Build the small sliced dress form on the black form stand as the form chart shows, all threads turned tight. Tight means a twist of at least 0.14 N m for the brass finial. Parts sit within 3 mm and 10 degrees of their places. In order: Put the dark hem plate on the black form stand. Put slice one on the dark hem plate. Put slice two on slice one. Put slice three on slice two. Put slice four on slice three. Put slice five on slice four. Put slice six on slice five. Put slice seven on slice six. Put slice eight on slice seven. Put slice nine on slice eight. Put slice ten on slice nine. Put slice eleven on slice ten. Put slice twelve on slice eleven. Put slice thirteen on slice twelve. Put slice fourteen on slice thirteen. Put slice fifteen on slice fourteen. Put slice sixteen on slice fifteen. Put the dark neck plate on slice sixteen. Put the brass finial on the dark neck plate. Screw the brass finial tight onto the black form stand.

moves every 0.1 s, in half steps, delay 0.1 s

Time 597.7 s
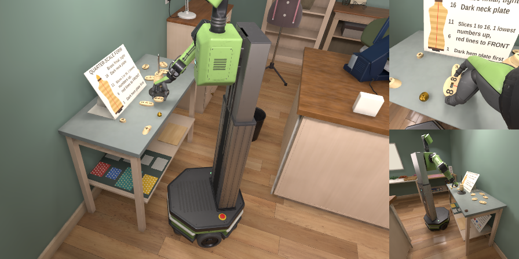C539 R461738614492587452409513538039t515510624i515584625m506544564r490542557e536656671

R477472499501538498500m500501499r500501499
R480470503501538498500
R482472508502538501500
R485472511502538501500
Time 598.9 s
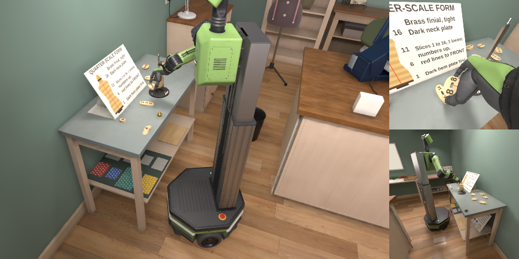C539 R453723622463589472455510589040t515510624i515584625m506545563r490543556e537671664

R500500500
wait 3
R498500499
hold
hold
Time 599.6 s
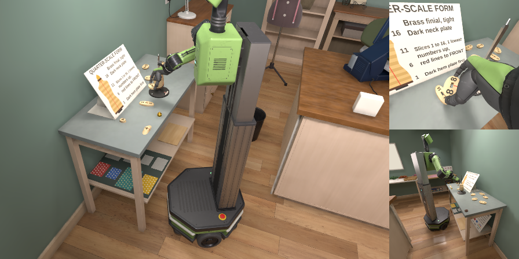C539 R453723622463589472456510589040t515510624i515584625m506545563r490543556e537672663

hold
R500494500
R500484500e497484503
R500472500e500472500
R500458500e500460500
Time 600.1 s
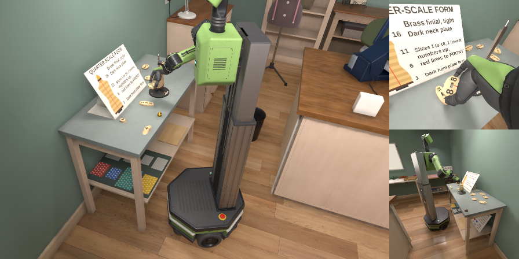C539 R453721622463589472456510589040t515510624i515584625m506545563r490543556e536669664

R500448500e496450505
R500440500e493444508
R498444499e494446504
R498448499e497450503
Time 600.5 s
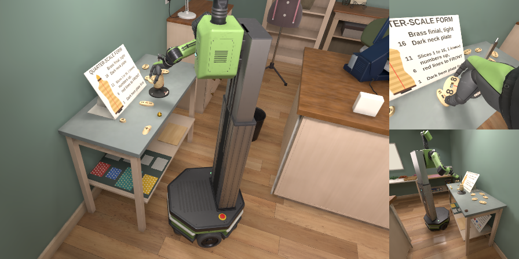C539 R453710622463589472456509589040t515510624i515584625m506545563r490543556e536658665

R500454500e500454500
R500452500e500454500
R500452500e500454500
R498450499e497452501
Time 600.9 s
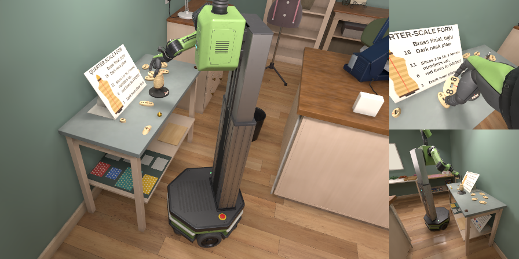C539 R453700622463589472456509589040t515510624i515584625m506545563r490543556e536648664

R497452501t502511499e499452502
R499454502e500454500
R500458500e503458497
R500468500e507468494
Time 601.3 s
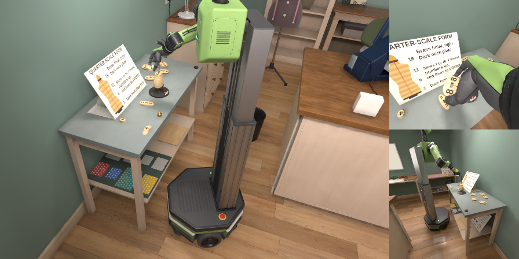C539 R453690622463589472456509589040t516509624i515584625m506545563r490543556e536638664

R498482499e504484495
hold
R500500500
Rt500512500
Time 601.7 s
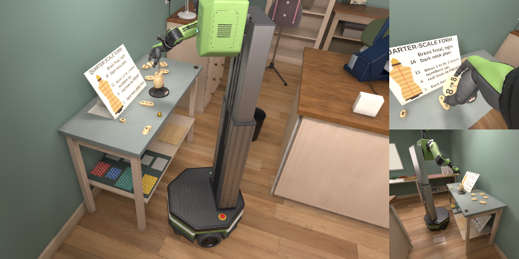C539 R453687622463589472456510589040t516509624i515584625m506545563r490543556e537636663

hold
hold
R499494508502506501500
R496486522506514500500
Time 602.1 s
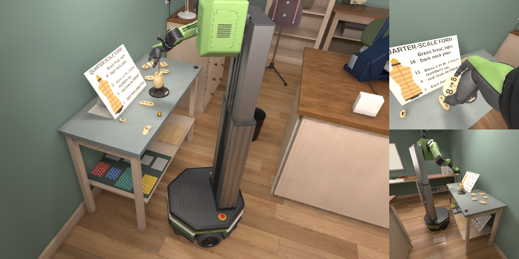C539 R453687623463589472456510589040t516510625i515584625m506545563r490543556e536636664

R494478538510522502500
R494474549511530504500
R498472555511534504500
R501474554511536504500
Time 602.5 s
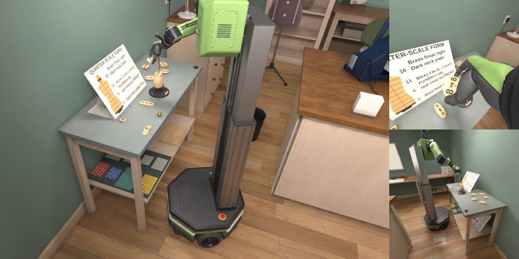C539 R452683631458589485472503596040t516510625i515584625m506545563r490543556e531633666

R505476553510538506500
R508482550510538506500t499511499
R512488547509538505500
R515494544507538505500
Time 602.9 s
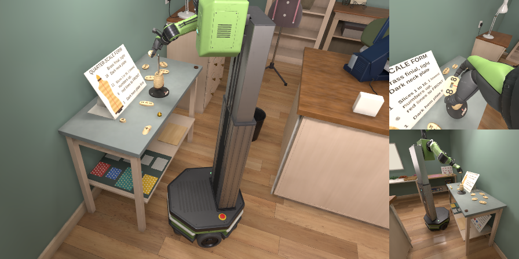C539 R453678643453588503498496600040t515509625i515584625m506545563r490543556e528633667

R520500542507538505500
R525508540505538504500
R526514532503534503500
R524516520501526503500
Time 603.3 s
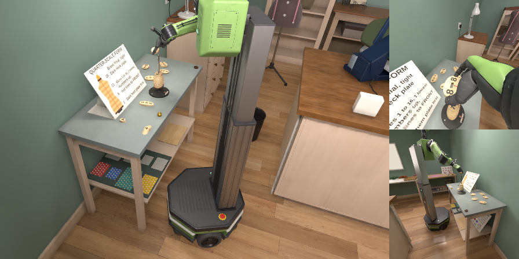C539 R457679652453586519525493597040t514509624i515584625m506545563r490543556e529636665

R515512510500516500500
R507506503
hold
Rt502512499
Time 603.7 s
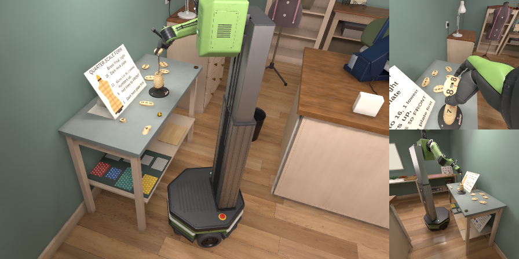C539 R460681654454586523535493594040t514509624i515584625m506545563r490543556e530637664

hold
R499502502
R497506501500502500500
R497510503498502499500
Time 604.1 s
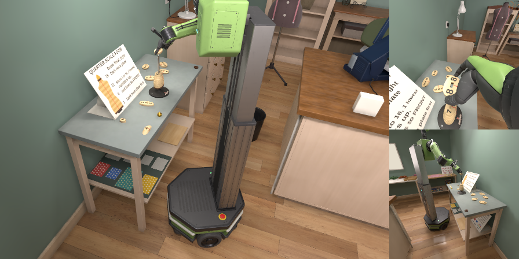C539 R460682654455586523534493594039t515510624i515584625m506545563r490543556e530637664

R497512501
R498510499497500501500
R500510500
R500508500498500499500
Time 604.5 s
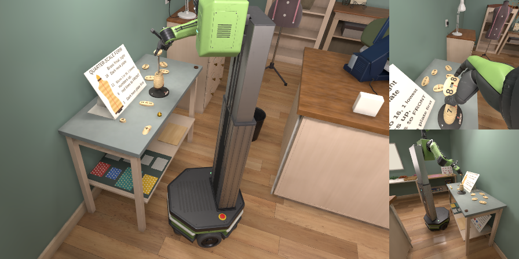C539 R459684655455586522535495593039t515510624i515584625m506545563r490543556e531638663

R500508500
R501508498
R500510500498500499500
R500512500
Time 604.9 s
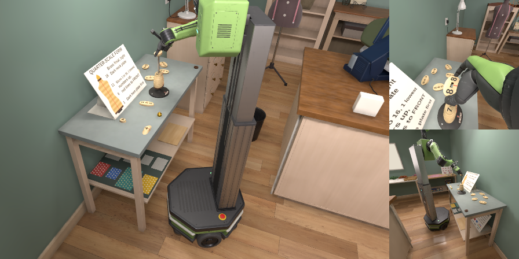C539 R460686655455587521535495594039t515510624i515584625m506545563r490543556e531639662

R497510501497500501500
R498510499
R498510499498500499500
R499512502
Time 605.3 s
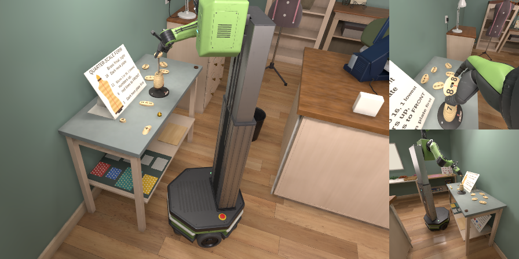C539 R460688655455587520535497594039t515510624i515584625m506545563r490543556e532640662

R499512502498500499500
R500510500
R499508502
hold
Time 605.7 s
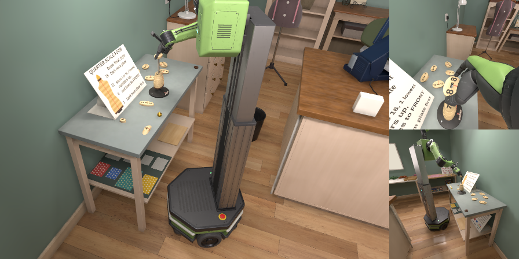C539 R460690655455588519535498594040t515509624i515583625m506545563r490543556e533640661

hold
hold
R497506501
R497516501e500518500
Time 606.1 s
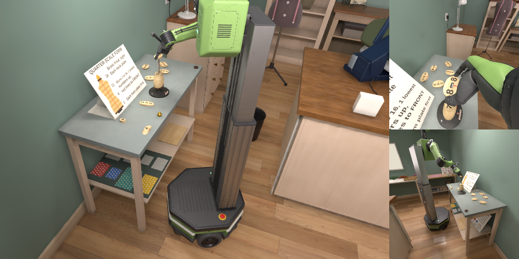C539 R460690655455588518535498594040t515509624i515583625m506545563r490543556e533641661

R497532501e497534501
R497548501e500546500
R497558501e503550497
R499560502e503550497
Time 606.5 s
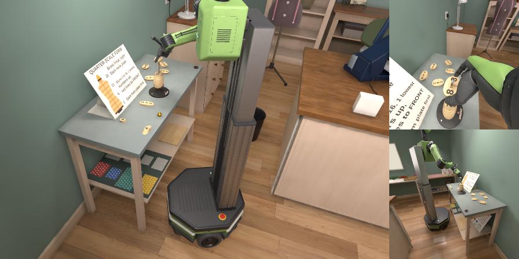C539 R459697655455588518535498594040t514509624i515583625m506545563r490543556e533649661

R498554499e501548498
R498552499e501548498
R498550499e501548498
R498548499e500546500
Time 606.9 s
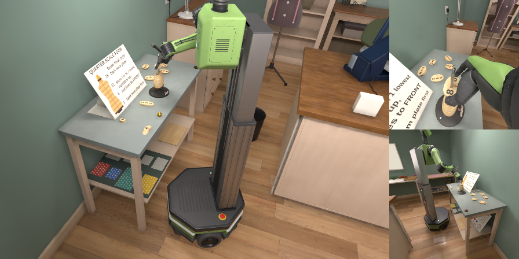C539 R460708655456588518535499594040t514509624i515583625m506545563r490543556e533659661

R498544499e497546501
R498534499e497542503
R497518501
R497506501
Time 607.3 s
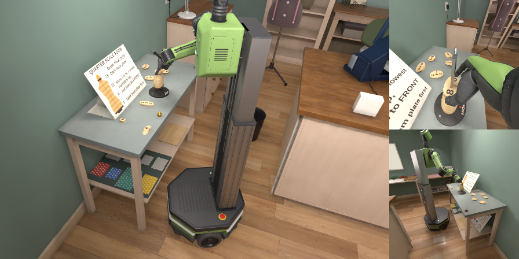C539 R460716655455588519535498594040t514509624i515583625m506545563r490543556e532668661

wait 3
Rt502508500i501493500
Rt500502500i500498500
R500500500t500499500i500501500
R503496499t500498500i500502500
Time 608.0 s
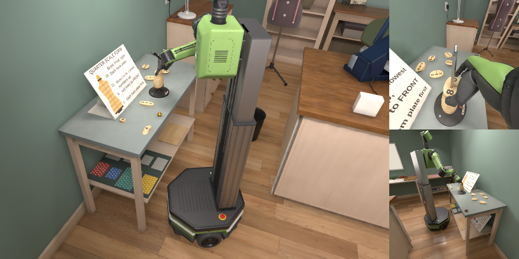C539 R459716655455588519535498594041t514508624i515584625m506545563r490543556e533667661

R511478494504500501500t500497500i500503500
R524462488506500500500t500495500i500506500m500500501r500500501
R545460483506496500500t501493500i500508500m500499505r500499505
R562474479502492501500m500500506r500497506
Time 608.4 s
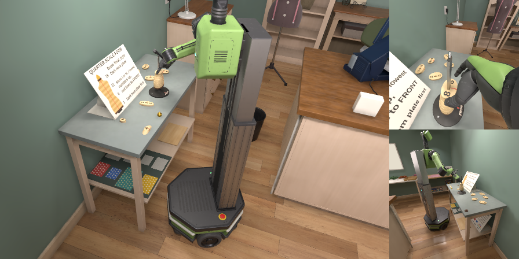C539 R464710653455587521534495594050t514503624i515591625m506544565r490542557e533662664

R570510474491490495500m500500506r500498507
R570542469483490489500m500500506r500499505
R566560461475490488500r500500504
R560564455472488489500m500500503
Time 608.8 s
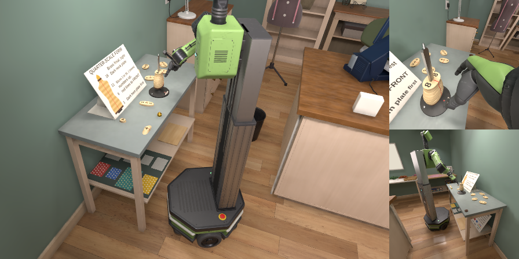C539 R479716646458590508527504596054t515500624i515594625m506544573r490540565e541654667

R554562448469488490500
R550558444468486494500m500500501
R545552440465486495500
R538546440467488498500
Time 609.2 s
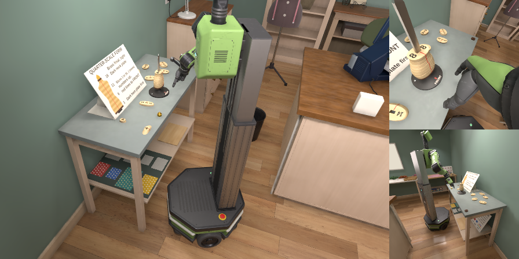C539 R489728635463592484519524595054t515500624i515594625m506544574r490540566e552653664

R528536449472490500500
R520524460480492503500
R511510478489496502500
hold
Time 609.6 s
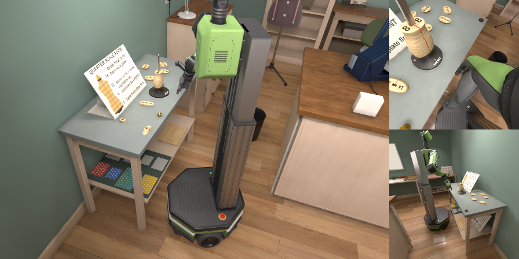C539 R493733626463588468513538591054t515500624i515594625m506544574r490540566e559653660

hold
hold
hold
R501500498
R501502498
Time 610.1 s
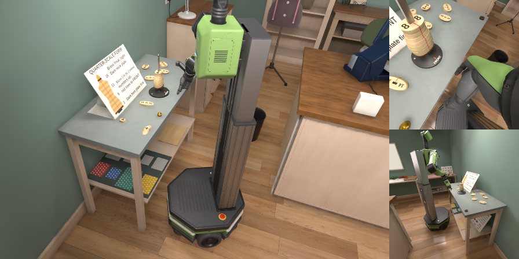C539 R493733626464588468513539591054t515500624i515594625m506544574r490540566e559653660

hold
hold
hold
R502496501
R502482501e499482502
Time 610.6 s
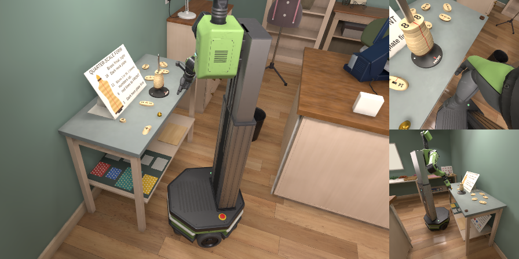C539 R493733626464588468513539591054t515500624i515594625m506544574r490540566e559653660

R500464500e500466500
R498452499e499454502
R500448500e493448506
R500452500e496452505
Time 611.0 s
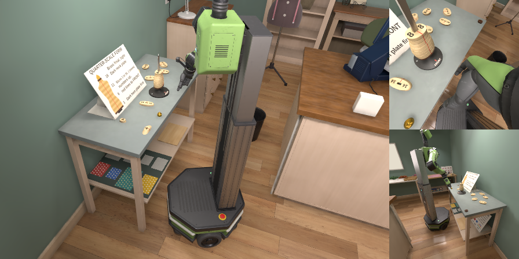C539 R494724626464588468513539591054t515500624i515594625m506544574r490540566e559644661

R500462500e504462495
R500478500e511480489
hold
hold
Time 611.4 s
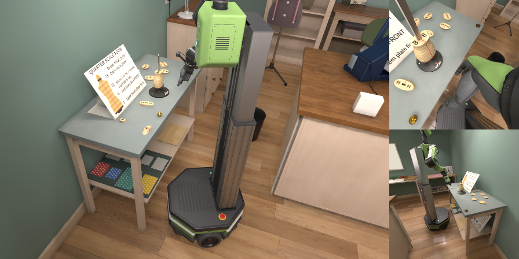C539 R494719626464588468513539591054t515500624i515594625m506544574r490540566e560639660

hold
R500500500
hold
B500500503
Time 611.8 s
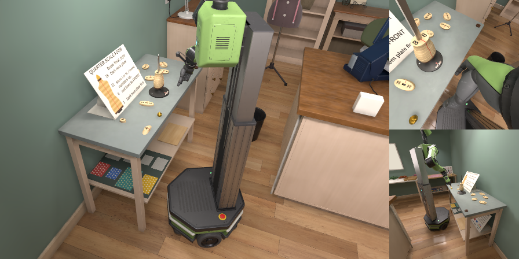C539 R493719626464588468513539591054t515500624i515594625m506544574r490540566e560639660

B500500510
B500500520
R498500499 B500500529
B500500538
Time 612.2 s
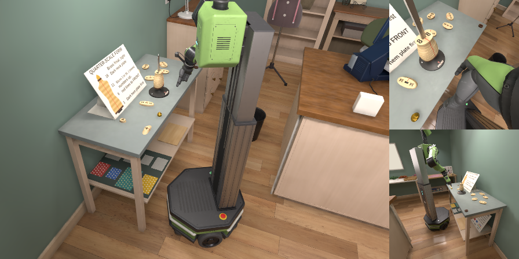C539 R490719623465588466509539592054t515500624i515594625m506544574r490540566e554639661

B500500547
B500500555
B500500562
R499500497 B500500568
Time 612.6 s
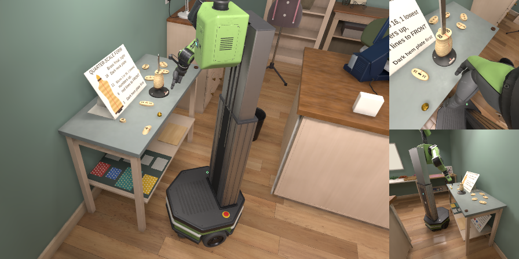C539 R480719614471588462495539592054t515500624i515594625m506544574r490540566e538639661

B500500574
B500500578
B500500582
B500500585
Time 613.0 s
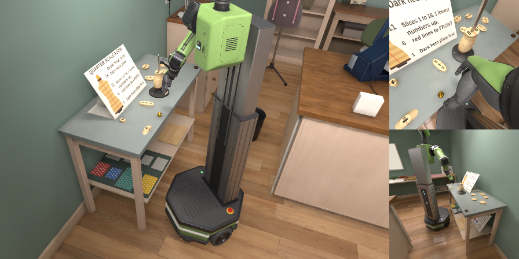C539 R468719598480588456475539589054t515500624i515594625m506544574r490540566e515640656

B500500586
B500500587
B500500585
B500500584
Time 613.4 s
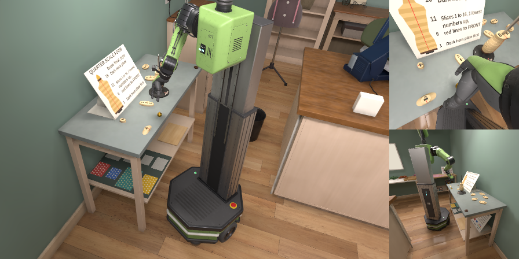C539 R459719578491588453454539580054t515500624i515594625m506544574r490540566e490640646

B500500582
B500500578
B500500572
B500500567
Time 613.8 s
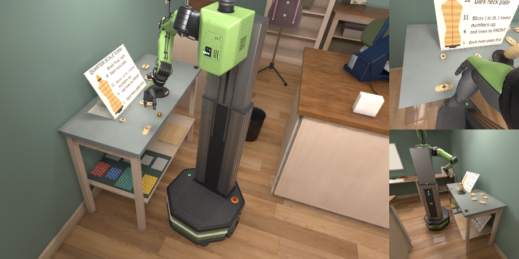C539 R456719558502588452437539568054t515500624i515594625m506544574r490540566e471640631

B500500561
B500500553
B500500545
B500500536
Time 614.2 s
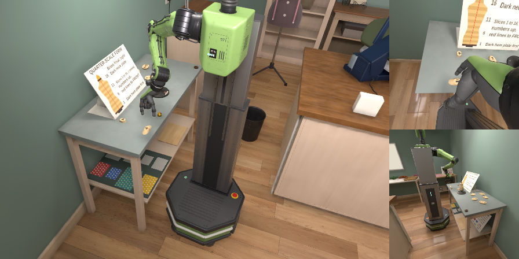C539 R456719544510588453427539557054t515500624i515594625m506544574r490540566e460640618

B500500527
R499498502 B500500518
hold
R501500503 B496500502
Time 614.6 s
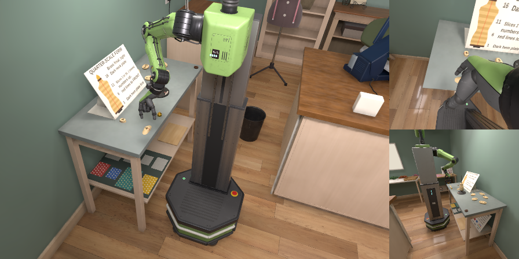C539 R457719539512588453424539552054t515500624i515594625m506544574r490540566e455639613

B489500499
R501500503 B478500500
B468500500
B459500500
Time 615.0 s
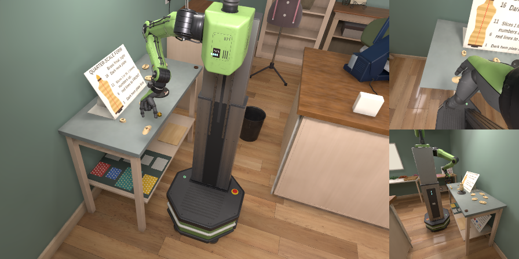C539 R459719546513588454424539553054t515500624i515594625m506544574r490540566e458639621

B451500499
B444500500
B438500500
B434500500
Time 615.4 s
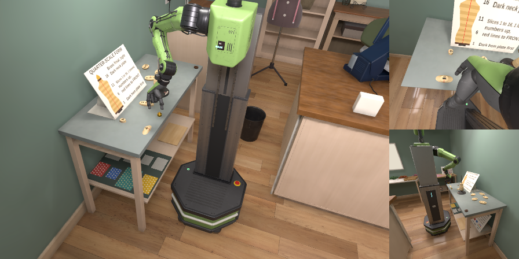C539 R466719567513588454424539553054t515500624i515594625m506544574r490540566e465639642

B430500500
B427500500
B427500500
B428500500
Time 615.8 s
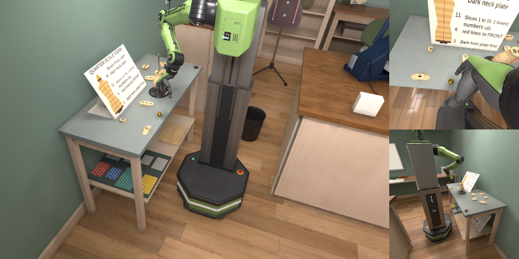C539 R475719596512588453424539553054t515500624i515594625m506544574r490540566e474639670

B431500500
B434500500
B440500500
B447500500
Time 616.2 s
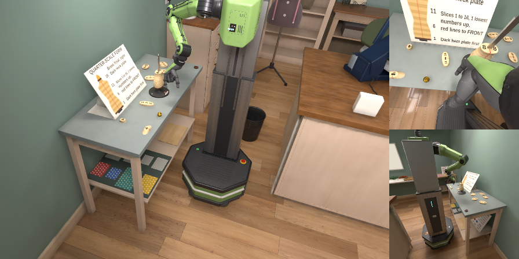C539 R483719622512587453424539552054t515500624i515594625m506544574r490540566e482639696

B454500500
B463500500
B472500500
B482500500
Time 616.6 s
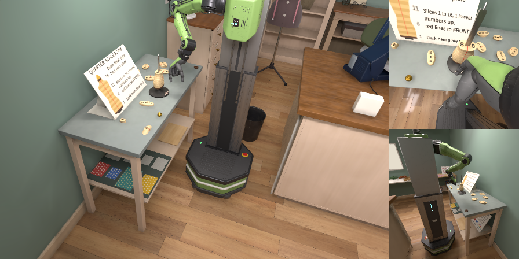C539 R489719638512587453424539552054t515500624i515594625m506544574r490540566e487639712

hold
hold
hold
B499500498
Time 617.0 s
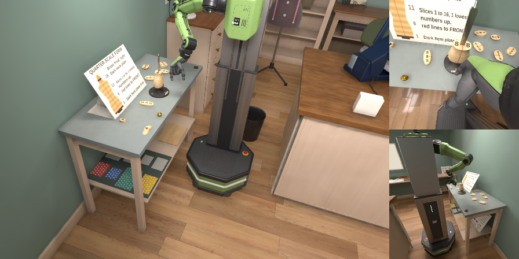C539 R489719639513588453424539552054t515500624i515594625m506544574r490540566e488639713

B499500490
B499500477
B500500464
B500500452
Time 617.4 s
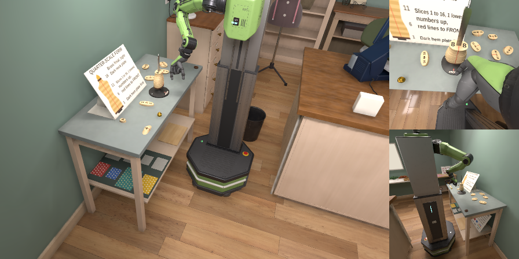C539 R489719644510588453427539557054t515500624i515594625m506544574r490540566e491639719

R500500500 B500500442
B500500434
B500500427
B500500422
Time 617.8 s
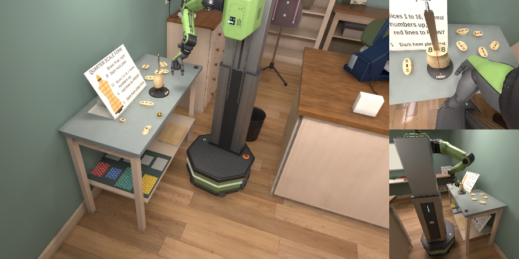C539 R488719661501588452439539569054t515500624i515594625m506544574r490540566e505639733

R500500500 B500500420
B500500419
B500500420
B500500424
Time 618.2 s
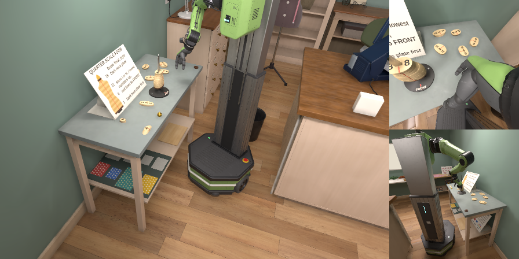C539 R492719681490588453456539581054t515500624i515594625m506544574r490540566e525639748

B500500430
B500500438
B500500447
B500500459
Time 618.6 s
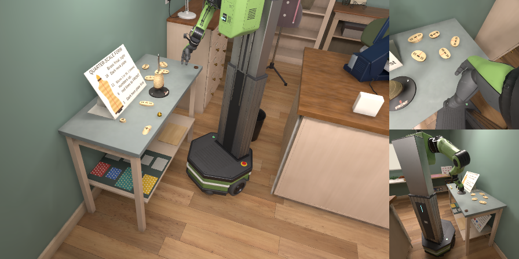C539 R499719696482588455472539588054t515500624i515594625m506544574r490540566e543638756

B500500471
B500500484
R499500497
hold
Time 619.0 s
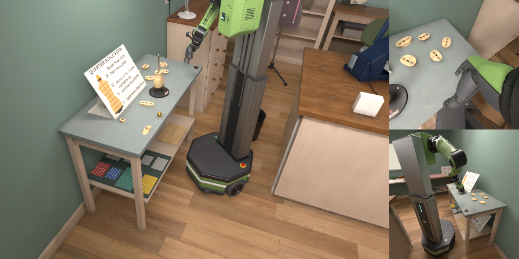C539 R502719701479588456477539589054t515500624i515594625m506544574r490540566e549639758

hold
hold
hold
R481514505499492504500t500502500i500499500
R457528511500482506500t501507501i501494501m500500499r500500499
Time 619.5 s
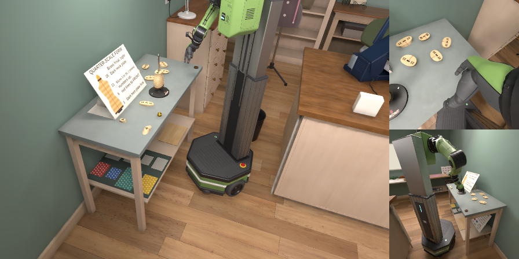C539 R501720700479587456476539589054t515500624i515594625m506544574r490540566e548639758

R433540519498474510500t500504500i500496500m500499500r501500500
R420544523498470512500t500503500i500497500
R414540529498466512500t500507500i500494500m500500499r500500499
R415534531499466513500t500502500i500499500m500501500r499500500
